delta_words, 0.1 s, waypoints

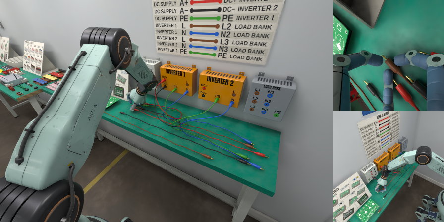R -236 509 790, -51 79 34, 64 62 -46, 22, tips 0 -19 133, 17 9 133, -16 9 133. Camera 519, -4 58 81, 100 6 0

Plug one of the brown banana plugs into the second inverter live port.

R down 4 tipaway 0 close 1t500500500i500500500m500500500
